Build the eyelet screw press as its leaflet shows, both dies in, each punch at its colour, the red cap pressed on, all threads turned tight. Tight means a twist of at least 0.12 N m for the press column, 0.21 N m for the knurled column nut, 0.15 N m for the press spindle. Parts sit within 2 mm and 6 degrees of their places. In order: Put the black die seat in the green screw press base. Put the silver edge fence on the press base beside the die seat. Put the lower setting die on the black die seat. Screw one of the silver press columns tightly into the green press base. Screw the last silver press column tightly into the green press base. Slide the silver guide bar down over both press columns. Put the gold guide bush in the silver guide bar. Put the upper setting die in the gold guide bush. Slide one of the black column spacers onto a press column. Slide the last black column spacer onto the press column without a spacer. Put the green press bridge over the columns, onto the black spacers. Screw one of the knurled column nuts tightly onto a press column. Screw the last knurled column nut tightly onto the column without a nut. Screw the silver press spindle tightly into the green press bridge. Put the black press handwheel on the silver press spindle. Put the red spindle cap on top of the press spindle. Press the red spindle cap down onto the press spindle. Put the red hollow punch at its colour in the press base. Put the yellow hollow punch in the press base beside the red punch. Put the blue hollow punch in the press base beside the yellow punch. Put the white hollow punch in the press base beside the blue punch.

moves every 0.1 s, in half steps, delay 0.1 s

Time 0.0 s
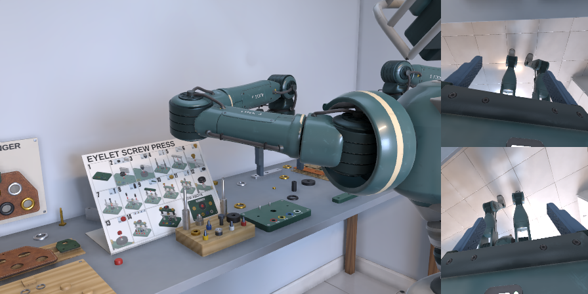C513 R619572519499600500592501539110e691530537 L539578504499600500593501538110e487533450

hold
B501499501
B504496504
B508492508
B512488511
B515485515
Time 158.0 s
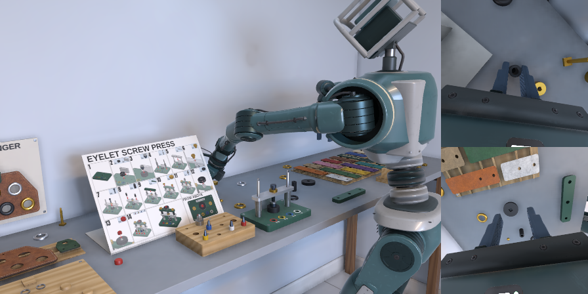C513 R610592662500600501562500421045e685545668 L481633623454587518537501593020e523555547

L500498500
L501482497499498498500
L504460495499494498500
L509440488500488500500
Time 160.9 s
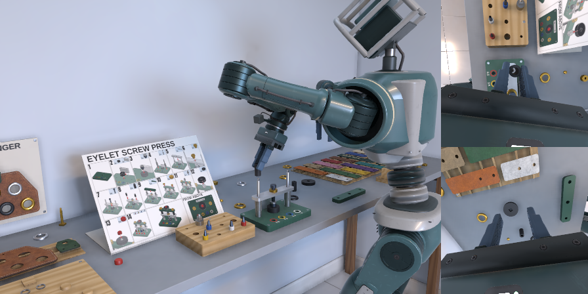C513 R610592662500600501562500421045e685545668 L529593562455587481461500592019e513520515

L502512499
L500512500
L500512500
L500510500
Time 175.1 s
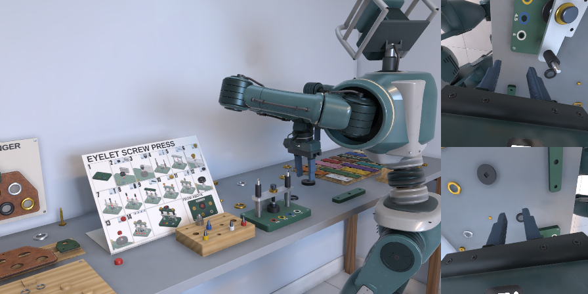C513 R596592640499600499561500421029e664548673 L578608579509599505447500585047e516531533

R555500583 L577532561503494497500e543528595
R550500574 L579534562501494496500e548534589
R543500565 L578536564501494496500e555536583
R534500555 L576534563503494497500e562534577
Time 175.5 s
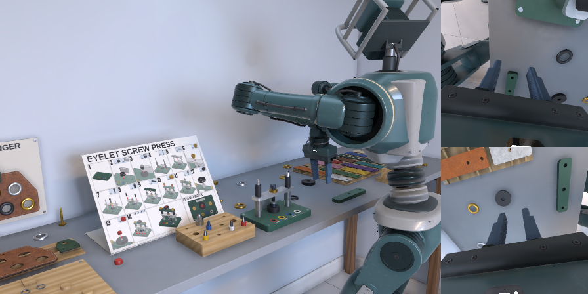C513 R607592657500600500561500421029e681546669 L596616593511599507443501582047e527538553

R525500538 L577534561503494497500
R514500519 L577540561503496497500
L572542557503496497500
L563542551503496497500
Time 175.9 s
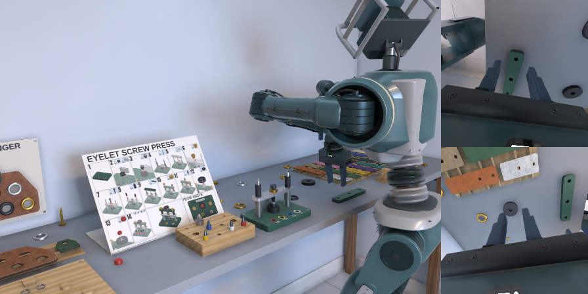C513 R611592662500600500561500421029e685544667 L611623605513599509440501580047e542546567

L553538545503496497500e552552527
L542532534e541558516
L529524525e527548507
L514512512e513526501
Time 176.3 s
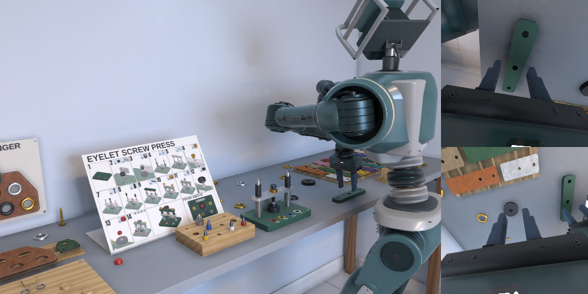C513 R611592662500600500561500421029e685545668 L622631614514598510438501579047e552557572

L503502503
hold
hold
hold
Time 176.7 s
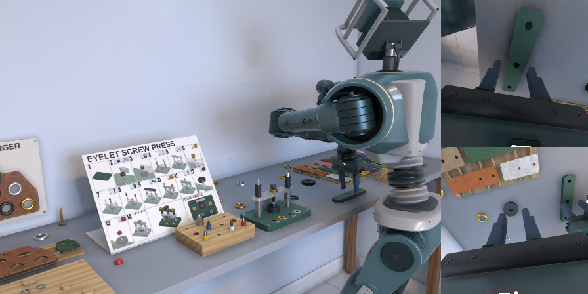C513 R611592662500600500561500421029e685545668 L623631614514598510439500579047e552558571

L501512507e505520498
L504522512e510538496
L503530508e510548491
L501530503e507546488
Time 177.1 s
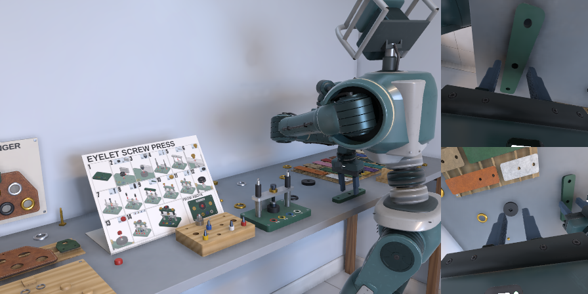C513 R611592662500600500561500421029e685545668 L623635616514598510439501579047e553565570

L500520500502500501500e504530491
hold
hold
hold
L500500500500500500460
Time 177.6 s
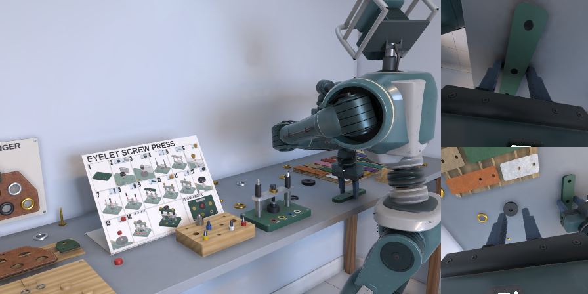C513 R611592662500600500561500421029e685545668 L623638616514598511438500579047e554569569

L500500500500500500460
L500502500500500500460
L500502500500500500464
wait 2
L498492499
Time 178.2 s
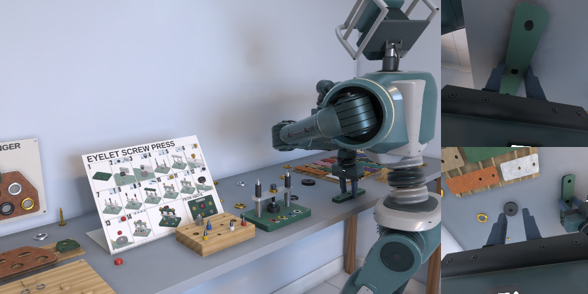C513 R611592662500600500561500421029e685545668 L623638616514598511439500579036e554569569

L494474498
L486452492
L471438480
L453432468
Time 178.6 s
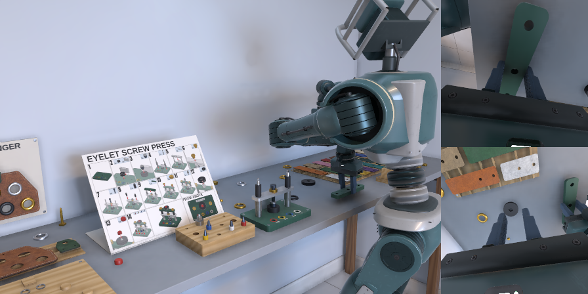C513 R611592662500600500561500421029e685545668 L620630614514598511439500579036e549565568

L438434460
L433440458
L429442456
L430442454
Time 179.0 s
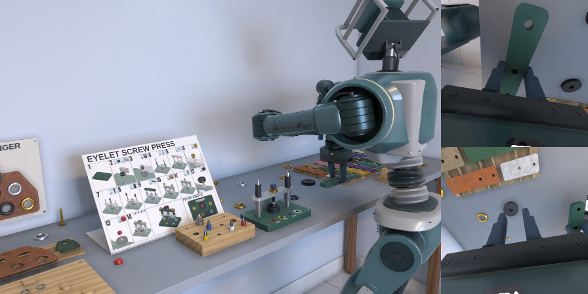C513 R610592662500600500561500421029e685545668 L605617605514598511438500579036e534557559

L430442454
L430440454
L429440456
L429444456
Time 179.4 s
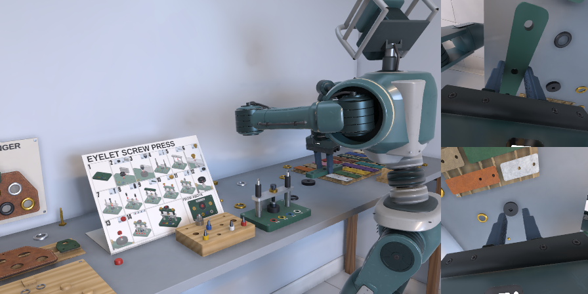C513 R610592662500600500561500421029e685545668 L588603594514598511439500579036e521549545

L426448453
L423458451
L419470450
L416482447
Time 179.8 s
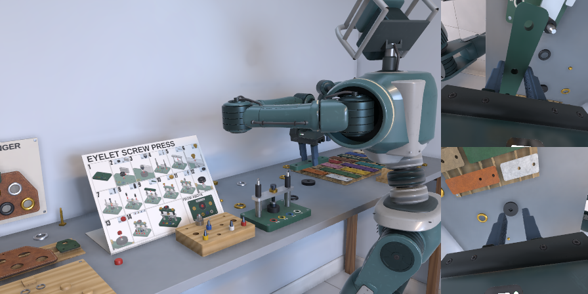C513 R610592662500600500561500421029e685545667 L573596584514598511439500579036e512545525

L418490447
L423498451
L429504456
L440508463
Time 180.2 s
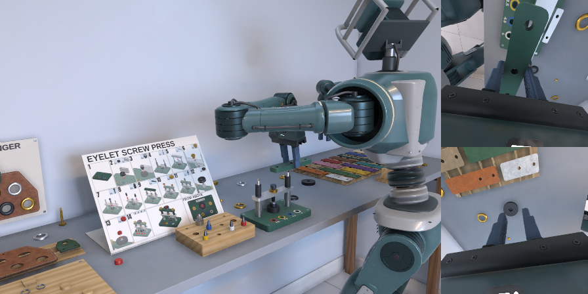C513 R610592662500600500561500421029e685545667 L556596573514598511439500579036e509545503

L454508470
L469506481
L486500492
hold
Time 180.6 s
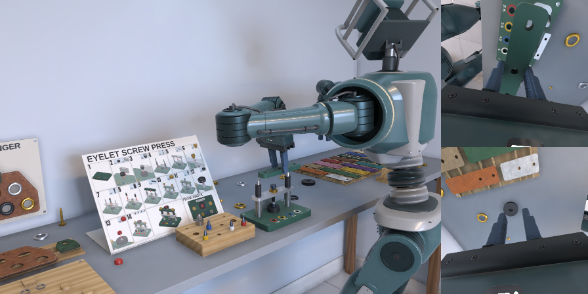C513 R610592662500600500561500421029e685545668 L549597568514598511439500579036e510546494

L500496500
hold
L499498502
L496498505
L494498509
L492498510
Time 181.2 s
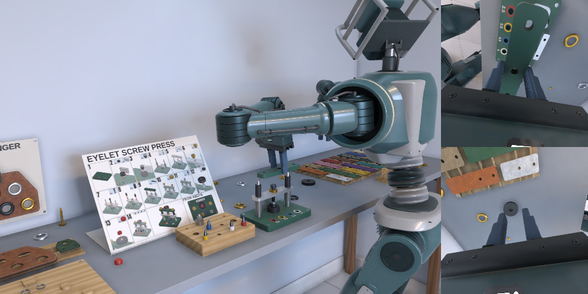C513 R610592662500600500561500421029e685545668 L548598569514599510439500579036e510547495

L493500508
L494500509
L494498509
L494498509
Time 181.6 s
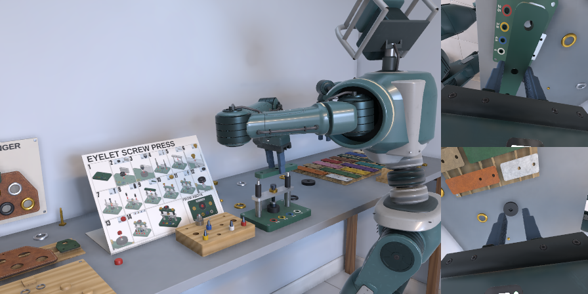C513 R610592662500600500561500421029e685545668 L546598571514598510439500579036e510547496

L494500509
L493500508
L493502508
L494502509501500503500
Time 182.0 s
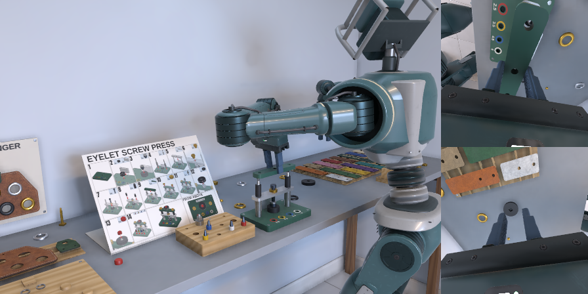C513 R610592662500600500561500421029e685545668 L545599573514598510439500579036e510547497

L498504506
L499506502500500500500
L500506500
L500506500
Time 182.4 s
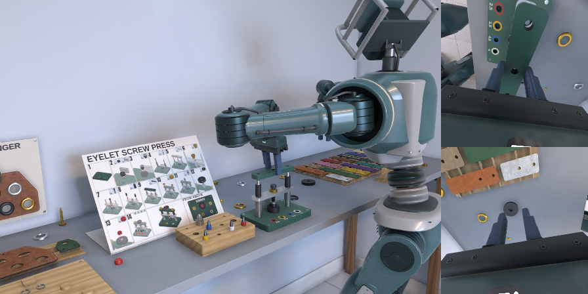C513 R610592662500600500561500421029e685545668 L544601574513599510439500579036e510548498

L500508500
L500508500
L498508499
L500508500
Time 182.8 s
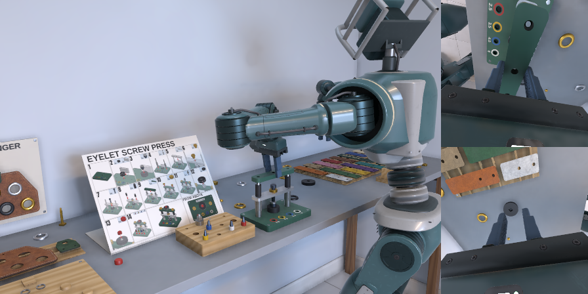C513 R610592662500600500561500421029e685545668 L544603574513599510439500579036e510550498

L500508500
L500508500e500498500
L500504500e499496497
Le500498500
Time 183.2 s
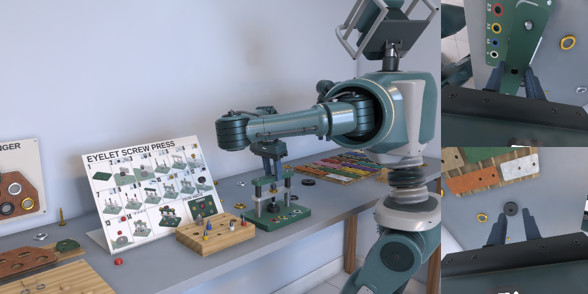C513 R610592662500600500561500421029e685545668 L544606574513599510439500579036e510550498

hold
hold
hold
R500500500500500500510 L500502500500500500510
hold
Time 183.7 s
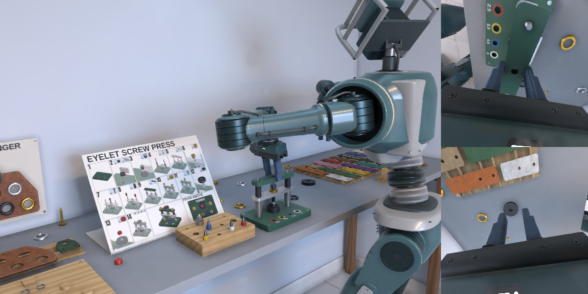C513 R611592662500600500561500421037e685545668 L544606574513599510439500579042e510550498

hold
hold
R491504501500494500500 L500488500
R478510502500482500500 L500466500
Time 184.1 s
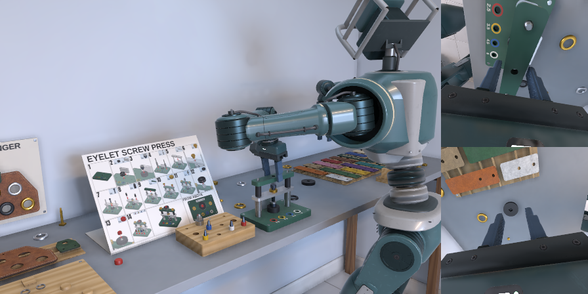C513 R610593662500600500563500422039e684545668 L544605574513599510439500579046e510550498

R462516502500468500500 L492450488499500502500
R454522503500456500500 L477446467497500503500
R449524503500448500500 L460456445496500505500
R447526504500444500500 L446476426495500507500
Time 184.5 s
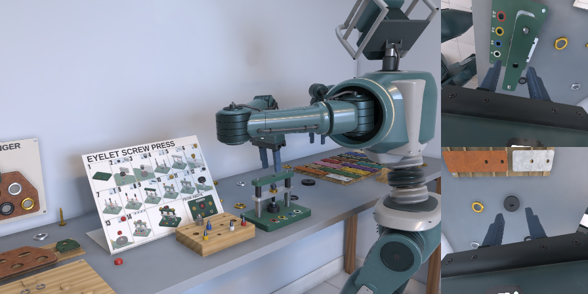C513 R599598663500600500586500450039e674548671 L538594565510599509439499579046e510544491

R447526504500442500500 L439494417495500507500
R447524504500440500500 L438498414495500507500
R447522504500438500500e448506507 L438498412493500508500e534490415
R449524503500438500500 L438498414493500508500e537490420
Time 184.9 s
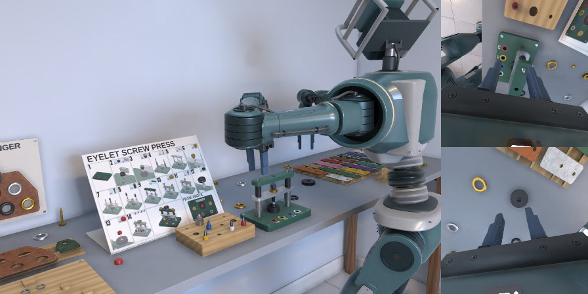C513 R588602664500600500599500487039e662551673 L526593548506600505439499579046e517543470

R449524503500440500500 L441498418493500508500
R447524504497440501500 L444498426495500507500
R448524505498444499500 L452500437496500505500
R451524504500450500500 L463500448496500505500
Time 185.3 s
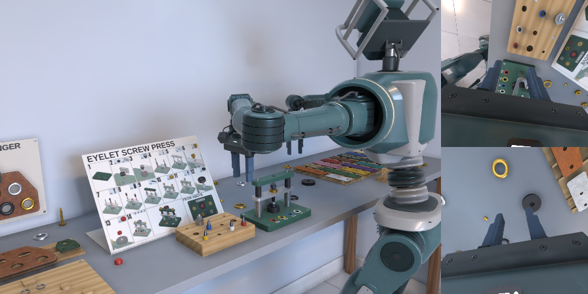C513 R575608664501600500593499536039e651553673 L513593530501600501439500579046e525543457

R455522504500456500500 L475500466
R460518503500466500500 L489500485
R471512501499478502500
R488506502501490503500
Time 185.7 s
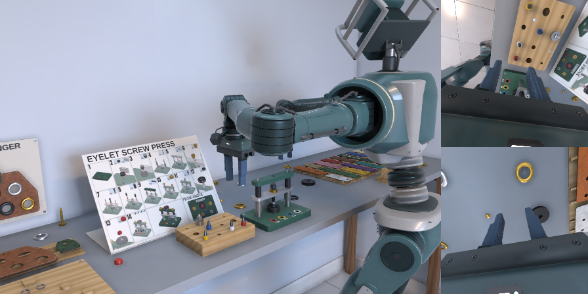C513 R568612665500600500583500555039e643555672 L510593527500600500439500579046e528543453

R499500502
R500498500500500500500
hold
hold
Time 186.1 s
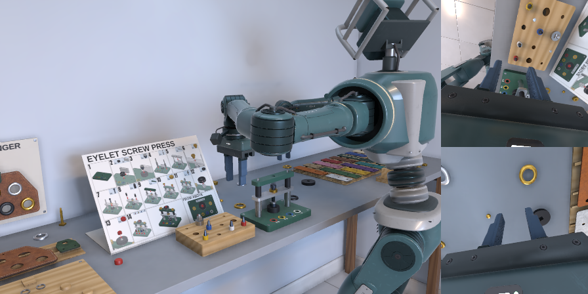C513 R568612665500600500583500556039e642555672 L511593527500600500439500579046e528543454

B500502504
B501506517
B502512534
B502518549
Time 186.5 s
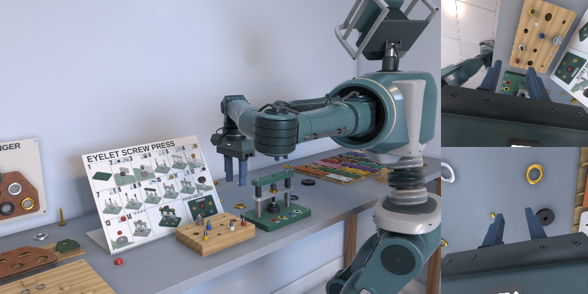C513 R557612658500600500579500562039e634555670 L510593516500600500433500575046e530543447

R499500497 B502523559
B503524564
B503524563
B502521558
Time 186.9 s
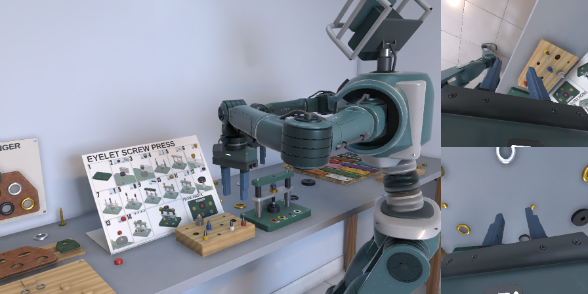C513 R532612637500600500567500574039e603555661 L510593489500600500422500562046e544543422

B502517546
B501511531
B500505514
hold
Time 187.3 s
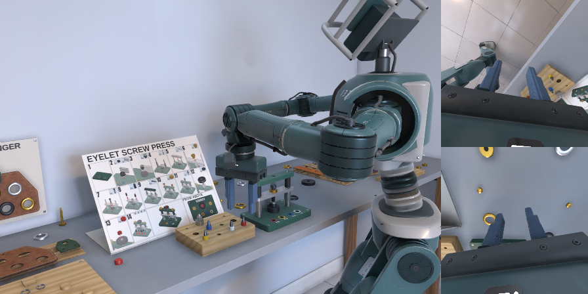C513 R520612622500600500559500581039e588555653 L512593472500600500416500554046e553543409

hold
hold
hold
L500500500
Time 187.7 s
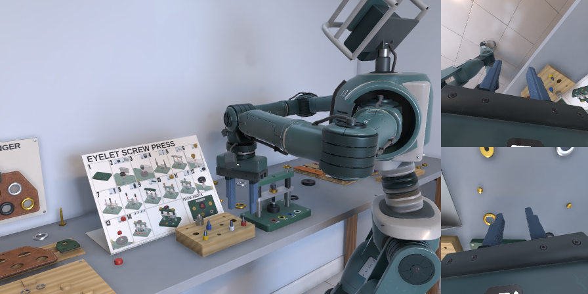C513 R520612623500600500559500580039e588555654 L512593473500600500416500554046e553543410

hold
hold
R486510507
R470522513
R454534518
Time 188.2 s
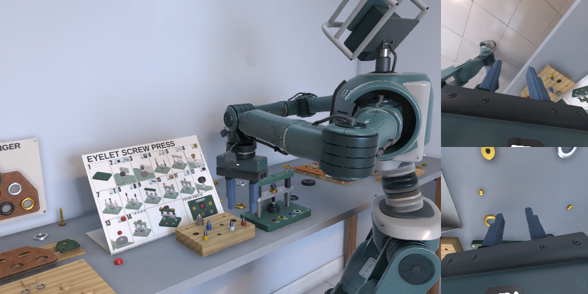C513 R516615624500600500559500580039e586556652 L512593473500600500416500554046e552543410

R446542525
R439548526
R435550528
R439546526501502501500
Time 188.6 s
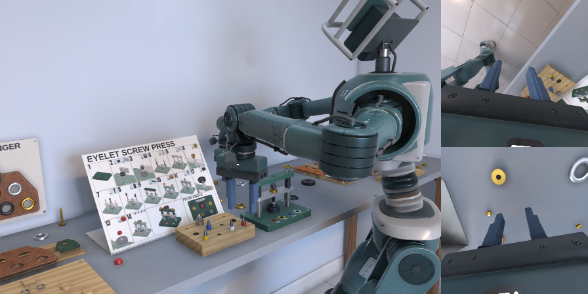C513 R504624629500600499559500580039e576560644 L512593473500600500416500554046e552543410

R448540523
R457532518
R464524514
R479512508
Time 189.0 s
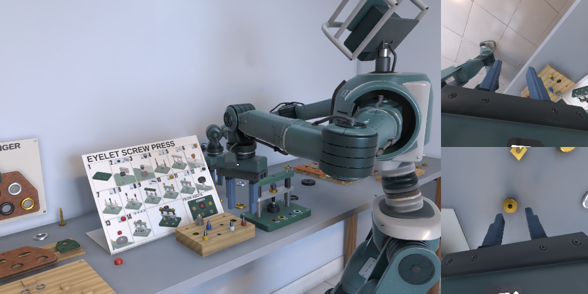C513 R493632634500600500560500580039e567563634 L512593473500600500416500554046e552543410

hold
R499500501
hold
hold
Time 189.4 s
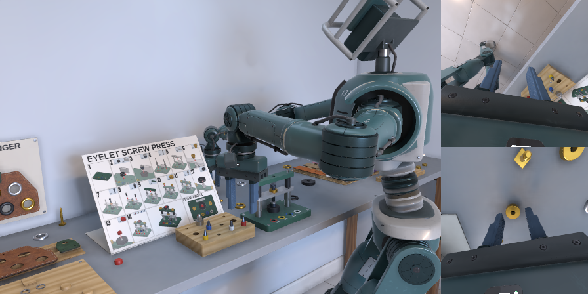C513 R493632634500600500560500580039e567563633 L512593473500600500416500554046e552543410

R498510496
R497518495497500500500
R498524496
R499524499499500501500
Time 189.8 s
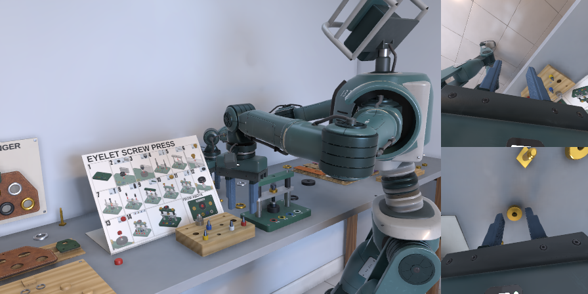C513 R492635633500600499560501580039e566564631 L512593473500600500416500554046e552543410

R500518500
hold
R500500500
hold
R500500500500500500461
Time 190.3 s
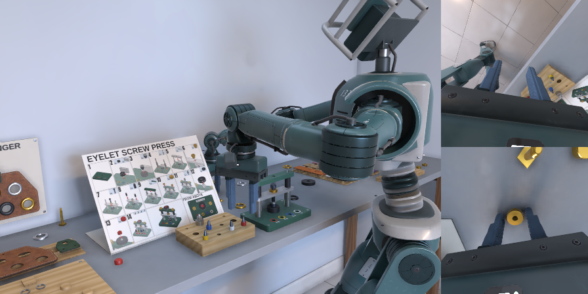C513 R492637633499600499560502580039e566565631 L512593473500600500416500554046e552543410

hold
hold
hold
R500496500
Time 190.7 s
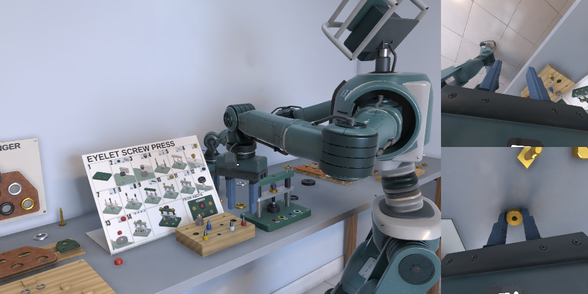C513 R492637633499600499560502580027e566565631 L512593473500600500416500554046e552543410

R501480496500494500500
R505460488500488500500
R515448471500480500500
R525446450500472500500
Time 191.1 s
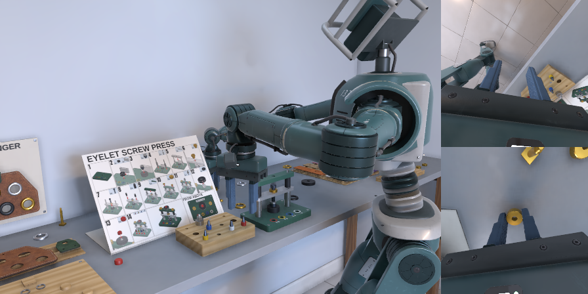C513 R494630630499600499553502585027e568562635 L512593473500600500416500554046e552543410

R533450436499468499500
R537456431499466499500
R537460431499464499500
R536464433499464499500
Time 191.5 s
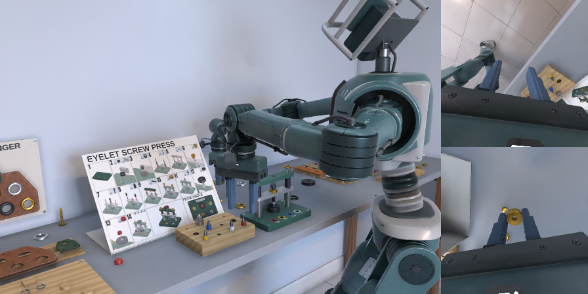C513 R503619614499600499526501597027e573558641 L512593473500600500416500554046e552543410

R536466433500464500500
R533468436500464500500
R533468436499464499500
R533468436499464499500
